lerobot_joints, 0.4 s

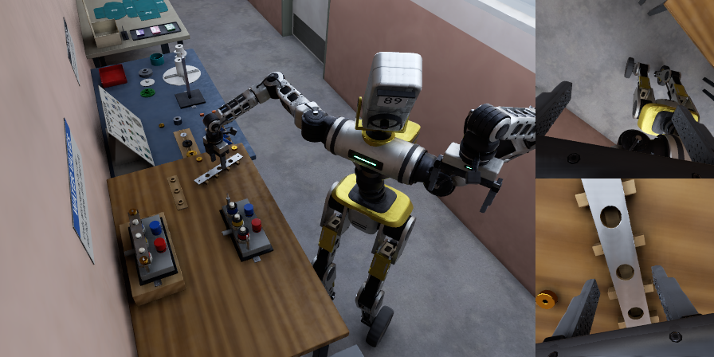R joints 89 121 -109 95 -91 70 -17, 144 -626 911, 0 0 -100, 17 99 0, 58. L joints 9 144 26 92 -30 112 -156, 273 296 1380, 0 0 -100, 0 -100 0, 110. Torso joints 467. Base. Camera 1062 353 2097, -56 -44 -70, -59 80 -3
{"right_j1.pos": 88.7, "right_j2.pos": 121.3, "right_j3.pos": -108.7, "right_j4.pos": 94.5, "right_j5.pos": -91.0, "right_j6.pos": 70.3, "right_j7.pos": -17.2, "right_grip.pos": 53, "left_j1.pos": 8.7, "left_j2.pos": 143.6, "left_j3.pos": 26.2, "left_j4.pos": 91.6, "left_j5.pos": -29.7, "left_j6.pos": 111.9, "left_j7.pos": -156.3, "left_grip.pos": 100, "t1.pos": 467.2, "forward.pos": 0.0, "left.pos": 0.0, "turn_left.pos": 0.0}

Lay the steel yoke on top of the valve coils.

{"right_j1.pos": 88.8, "right_j2.pos": 119.8, "right_j3.pos": -112.8, "right_j4.pos": 93.2, "right_j5.pos": -90.9, "right_j6.pos": 66.3, "right_j7.pos": -17.0, "right_grip.pos": 53, "left_j1.pos": 8.8, "left_j2.pos": 143.5, "left_j3.pos": 26.2, "left_j4.pos": 91.6, "left_j5.pos": -29.7, "left_j6.pos": 111.9, "left_j7.pos": -156.3, "left_grip.pos": 100, "t1.pos": 467.2, "forward.pos": 0.0, "left.pos": 0.0, "turn_left.pos": 0.0}
